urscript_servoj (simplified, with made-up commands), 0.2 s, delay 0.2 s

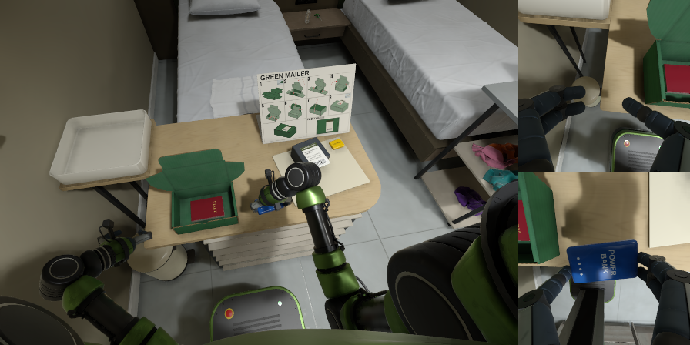R joints -7 -8 121 40 -100 98, 422 -109 112, 17 1 -99, 12 -99 1, 89, tips 0 -53 145, 12 53 147, -12 53 146. L joints 46 -20 125 53 -103 43, 398 347 125, 64 7 -76, 4 -100 -6, 46, tips 0 33 130, 12 -31 130, -12 -31 131. Torso joints 693. Base. Head -10 58. Camera 99 -12 864, 52 -9 -85, -17 -98 0
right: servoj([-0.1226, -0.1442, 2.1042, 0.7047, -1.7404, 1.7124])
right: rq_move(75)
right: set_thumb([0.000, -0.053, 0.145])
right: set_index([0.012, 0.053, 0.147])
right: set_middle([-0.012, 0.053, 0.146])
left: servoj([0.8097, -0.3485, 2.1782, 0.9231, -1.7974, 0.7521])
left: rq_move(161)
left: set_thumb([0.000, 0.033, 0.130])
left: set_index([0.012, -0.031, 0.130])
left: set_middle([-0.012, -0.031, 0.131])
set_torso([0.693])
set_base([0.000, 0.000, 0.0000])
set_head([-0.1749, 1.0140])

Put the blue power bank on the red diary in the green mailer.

right: servoj([-0.4756, 0.0029, 1.9760, 0.5844, -1.5385, 2.0487])
right: rq_move(105)
right: set_thumb([0.000, -0.029, 0.144])
right: set_index([0.012, 0.034, 0.147])
right: set_middle([-0.012, 0.031, 0.146])
left: servoj([0.8107, -0.3483, 2.1775, 0.9240, -1.7982, 0.7513])
set_base([0.000, 0.000, -0.0001])
set_head([-0.1725, 1.0136])
